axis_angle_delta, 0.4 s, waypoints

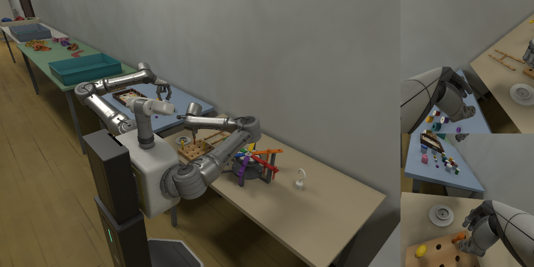R 492 246 109, 0 0 -100, 71 70 0, 33, tips 14 26 134, 26 75 136, 6 75 136, -11 43 71. L 472 522 247, 0 0 -100, -100 4 0, 28, tips 15 -28 134, 26 -73 136, 7 -73 135, -11 -43 71. Base. Camera -362 -841 952, 54 66 -52, 77 -64 -1

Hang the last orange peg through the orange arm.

right position: 0.0 0.0 -2.0; gripper: 1.3; thumb: 0.2 0.9 0.0; index: 0.0 -1.1 -0.1; middle: 0.0 -1.1 -0.1; ring: 0.0 0.0 -0.1
left position: 0.0 0.0 0.0; rotation: 1.00 0.09 -0.03 0.1; gripper: 2.9; thumb: 0.0 0.0 0.0; index: 0.0 0.0 0.0; middle: 0.0 0.1 0.0; ring: 0.0 0.0 0.0
base: 0.0 0.0 -0.1
